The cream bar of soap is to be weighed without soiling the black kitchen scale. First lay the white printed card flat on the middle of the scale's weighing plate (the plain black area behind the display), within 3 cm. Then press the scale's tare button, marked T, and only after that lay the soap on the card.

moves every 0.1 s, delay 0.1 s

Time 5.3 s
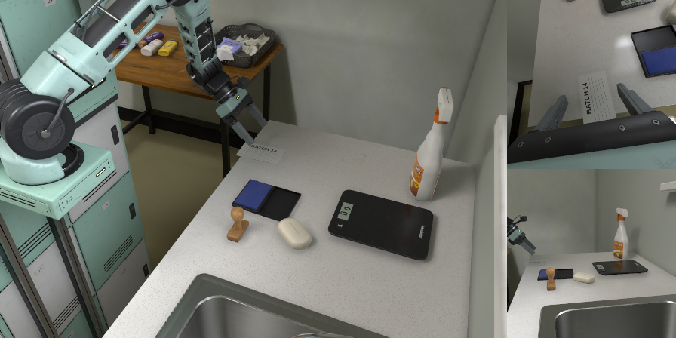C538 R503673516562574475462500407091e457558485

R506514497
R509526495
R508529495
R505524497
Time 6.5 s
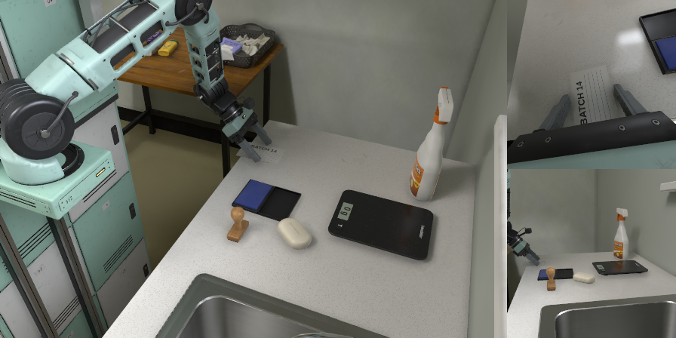C538 R507687514562574475462500407075e462569488

hold
R500495500
R500485499
R503474497
R505468494
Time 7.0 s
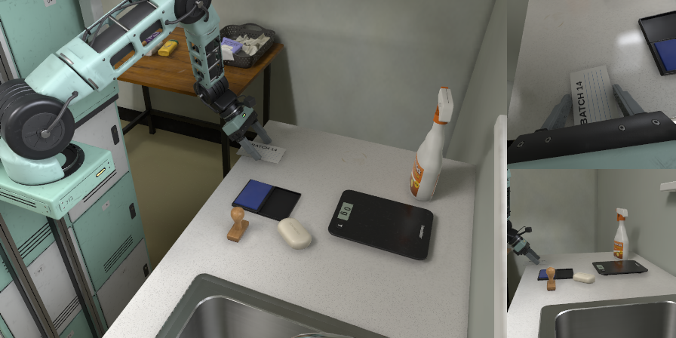C538 R507685514562574475462500407076e461567487

R505474494
R502487497
hold
hold
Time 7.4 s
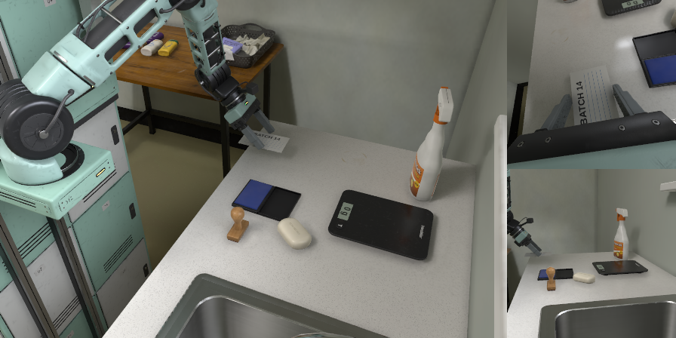C538 R509675512562574475463500407076e460559483

R512498487
R525497473
R534496463
R536496462
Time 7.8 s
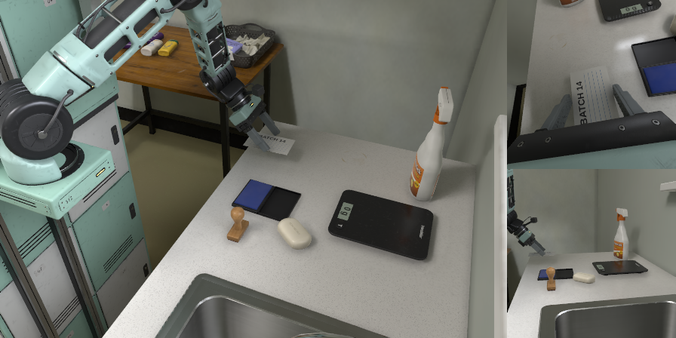C538 R514675506562574475462500407076e462559479

R538495461
R537496460500501500500
R538496460e512498478
R537497461
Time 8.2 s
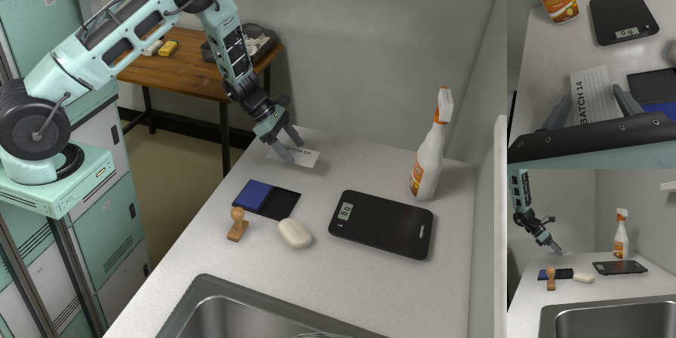C538 R529673490562574474462500408076e468557468

R537497461
R537498460
R536499461500501500500
R537499461
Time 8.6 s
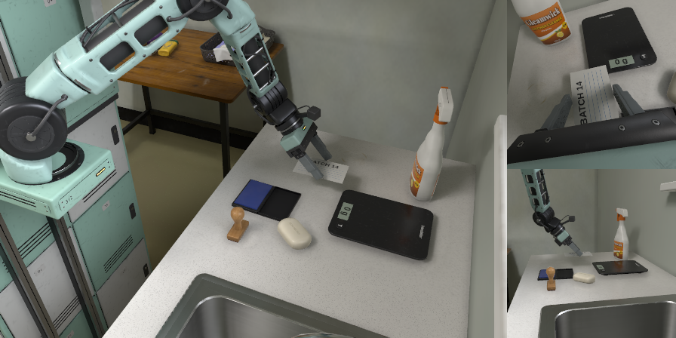C538 R545673473562574474462500408076e473557459

R537500461
R537500461
R537501461
R536501462e512515481
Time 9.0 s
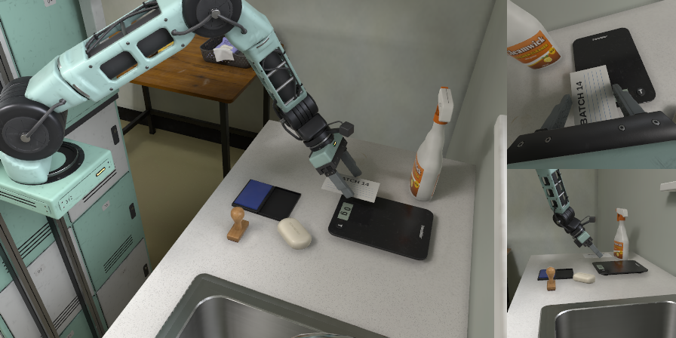C538 R559673459561575474461500408076e479561449

R534506464
R531509468
R521515477500501499500
R511518487
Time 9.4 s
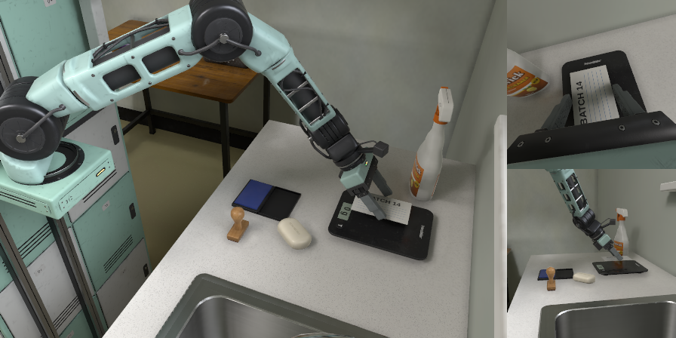C538 R576676441561575474461500408076e484569440

R504516496
R502511498
R500505500
hold
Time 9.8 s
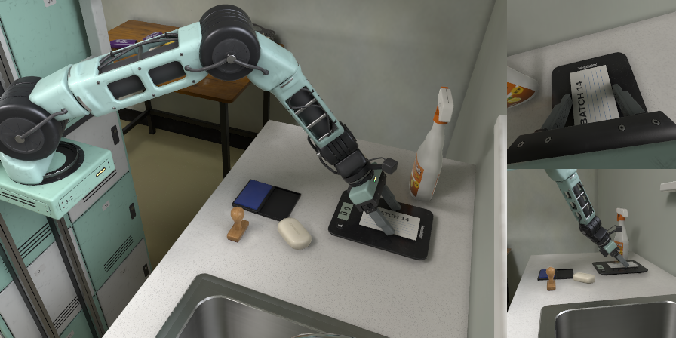C538 R580682437561574473460500408076e487576439

hold
R498500501500500500514
hold
hold
